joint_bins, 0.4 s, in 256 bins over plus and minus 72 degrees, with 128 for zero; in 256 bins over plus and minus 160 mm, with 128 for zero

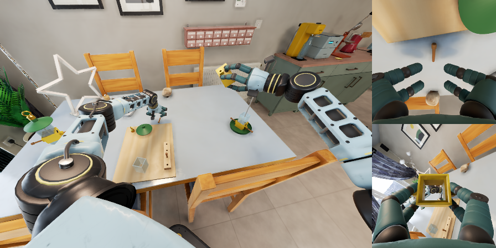R joints 82 5 -64 53 131 -46 75, 601 175 423, 10 99 -14, 68 -17 -71, 51, tips 19 -34 131, 19 33 131, -19 33 131, -19 -34 131. L joints 64 61 -80 52 77 -51 -63, 571 589 58, 34 21 -92, -52 85 0, 33, tips 18 23 110, 19 -26 111, -19 -25 111, -19 26 111. Torso joints 699. Base. Head 34 45. Camera 123 48 632, 59 40 -70, 56 -83 0

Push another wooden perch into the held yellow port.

128 128 128 128 128 128 128 82 128 128 128 128 128 128 128 128 128 128 128 128 128 127 128 127 128 128 128 45 128 127 128 128 132 128 128 131 128 128 125 128 128 128 128 128 128 128
